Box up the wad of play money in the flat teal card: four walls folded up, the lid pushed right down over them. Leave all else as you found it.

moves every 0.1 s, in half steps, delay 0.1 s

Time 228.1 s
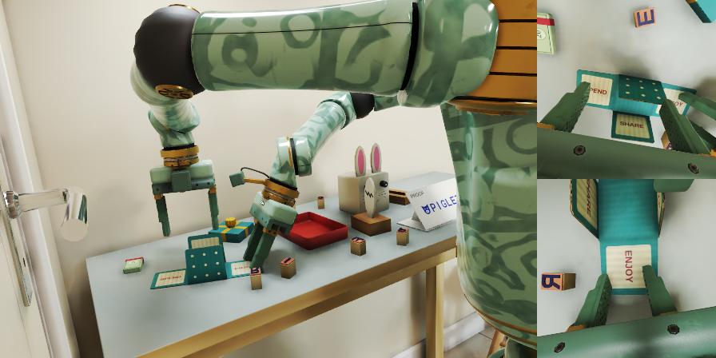C512 R485575418455588486469500595038e552504480 L456556424500600500600500508082e478485357

R494454501500506500500 L474490482500540500500
R488428499500514500500 L476496480500540500500
R480422498500522498500 L474500478500540500500
R461432496500522498500 L470500477500540500500
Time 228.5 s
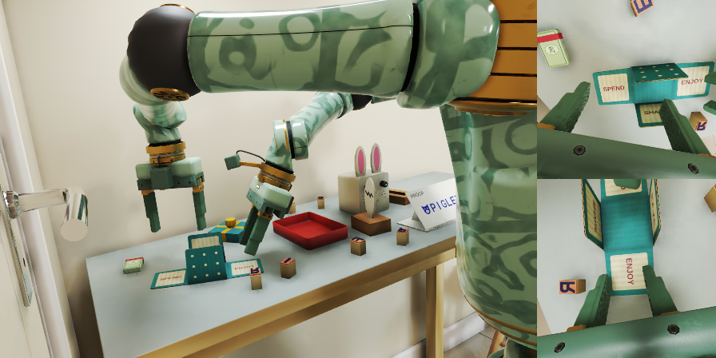C512 R483565418454588488475500597038e551499480 L451554420500600500598500479082e477485355

R445448493500518500500 L470502477500540500500
R437472492500510500500 L472504481500540500500
R441490494 L476508482500540502500
R463500495 L481512486500540502500
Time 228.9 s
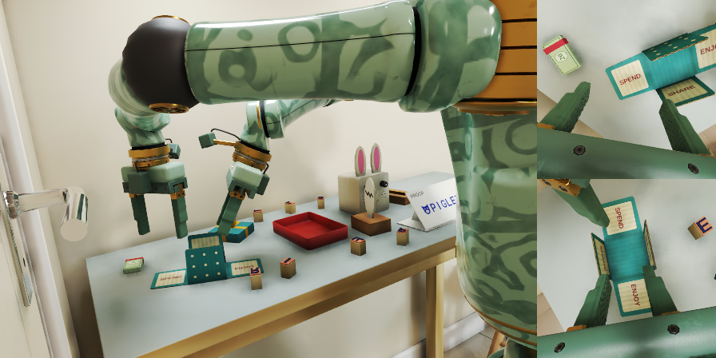C512 R472556417454589493486500599038e547493473 L445555416500600499588500452082e476488352

L485514489500540500500
L491516491500538500500
R502500500 L493518495500538500500
L495522494500540500500e500512498
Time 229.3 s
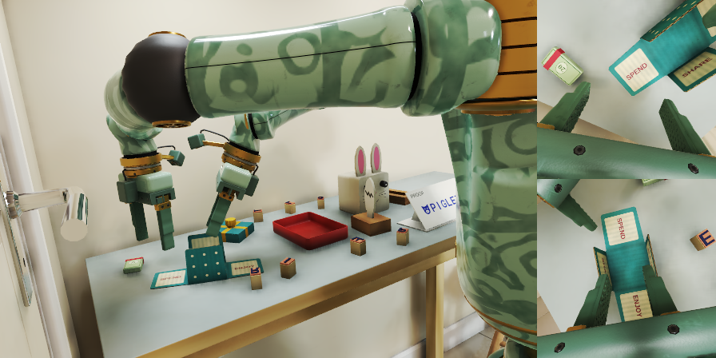C512 R468556417454588493486500599038e546494469 L442558413500600499570500429082e476492351

L498522498500540500500
L500524500500540502500
L502526500502540502500
L502528500502540500500
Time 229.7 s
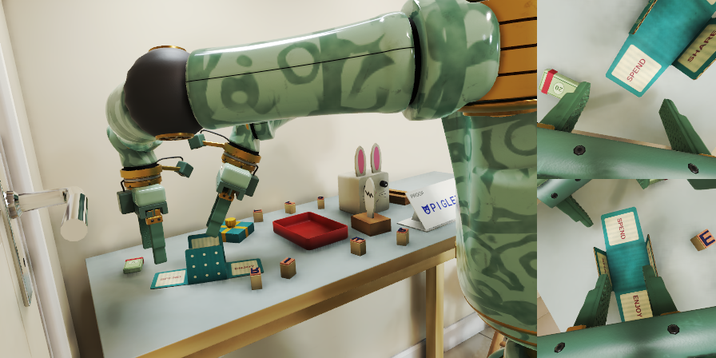C512 R468556417454588493486500599038e546494469 L441563413499600499547500412082e476496351

L502528498500540500500
L502526500500538500500
L502522500500534500500
L502514500500520500500
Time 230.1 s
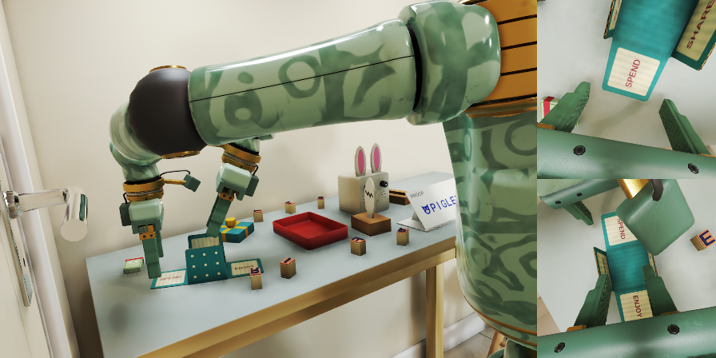C512 R468556417454588493486500599038e546494469 L441569413499600500520500402082e476500351

hold
hold
hold
hold
R498502500500500500522 L500506498500500502500
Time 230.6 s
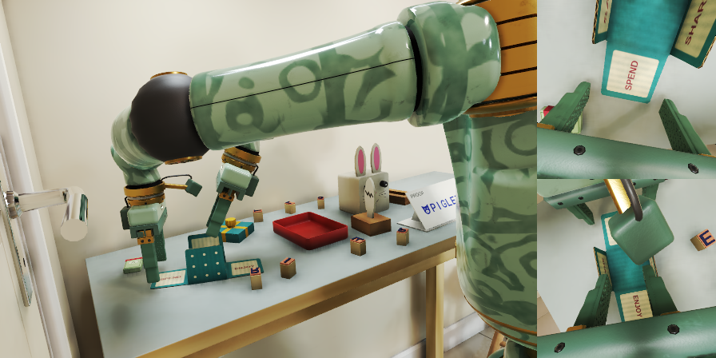C512 R468556417454588493486500599038e546494469 L441570413499600500514500401082e476502351

R496504498 L500514498
R496508498 L500518498
R500510500 L500518498
R502510500 L502516500
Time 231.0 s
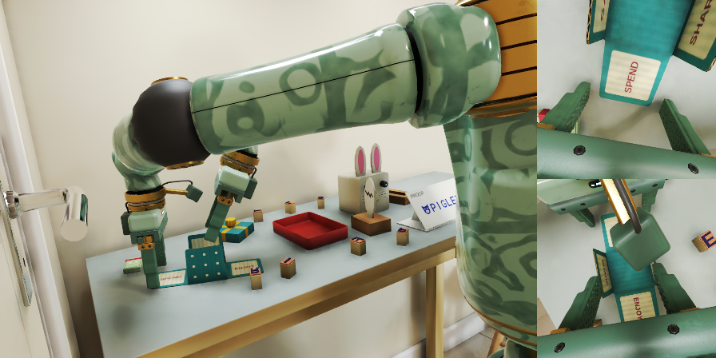C512 R467558417454588493486500599060e545495468 L441573413498600500514500401082e476503351

R502510500 L502514500
R500506500 L502508500
R500504500
R500504500500500500500
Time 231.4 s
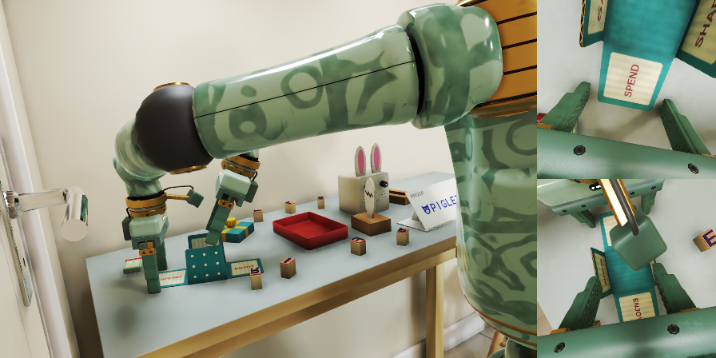C512 R468559417453588493486500599060e545496468 L441575413498600500514501401082e477505351

hold
hold
L500506500500500500500
L500508500
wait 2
L500508500502500500480
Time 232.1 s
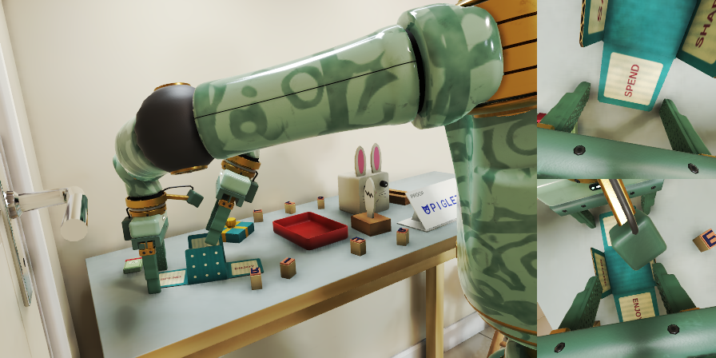C512 R468559417453588494486500599060e545496468 L441575413498600500515501401082e477505351

hold
hold
L500508502
L500506502
R500506498 L498500502500500502496
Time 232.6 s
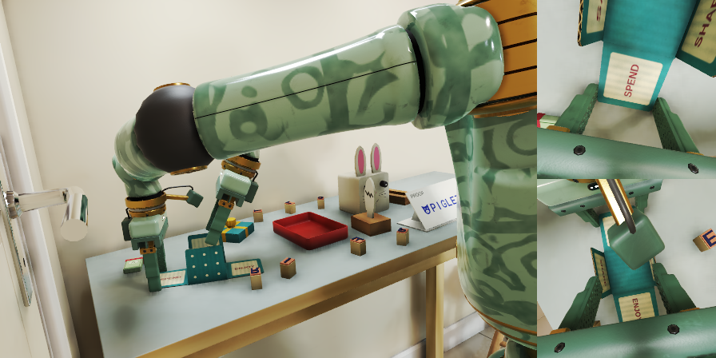C512 R468559417453588494486500599060e545496468 L441575412498600500515501401065e477505351

L498494502
R500506500 L500488502
L502482502500500500500
L504478502
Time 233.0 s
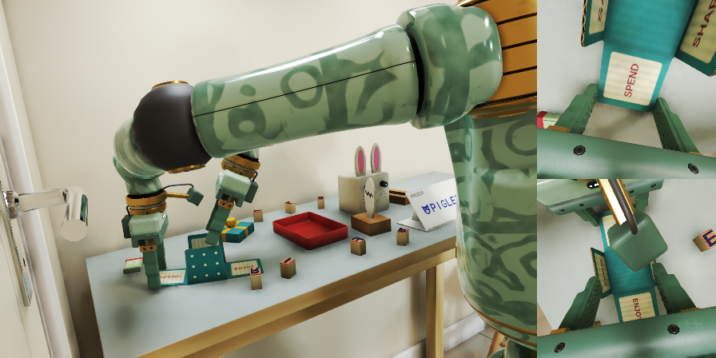C512 R468559417453588494486500599060e545496468 L441574413497600500514501401065e477504351

L508474501
L512474501e497478494
L514476503
L518476502
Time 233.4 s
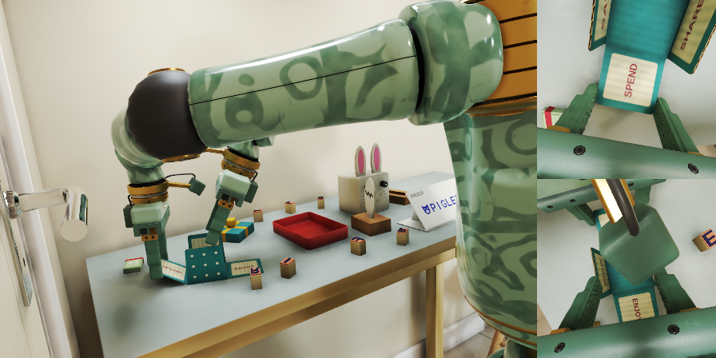C512 R468559417453588494486500599060e545496468 L443569413497600500514501401065e476501349

L522480504
L524484504
L520488502
hold
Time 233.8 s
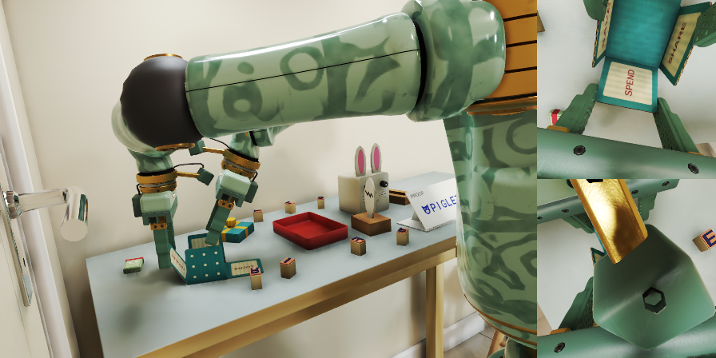C512 R468559417453588494486500599060e545496468 L447565414497600500514501401065e476498348

hold
hold
L482508498500500498510
L459516494500500496509
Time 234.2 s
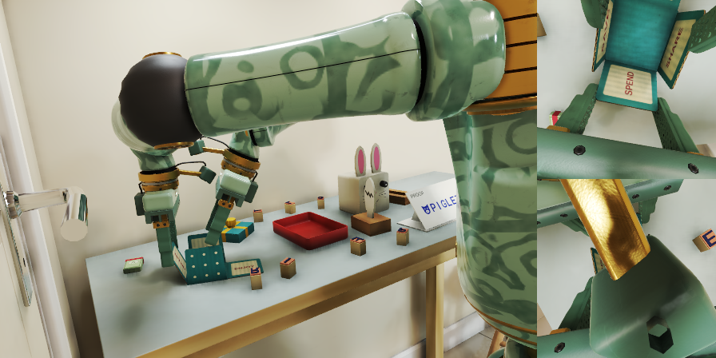C512 R468559417453588494486500599060e546496468 L448565414498600500515501401065e476498347

L443522489
L442522483
L467516467
L492508459
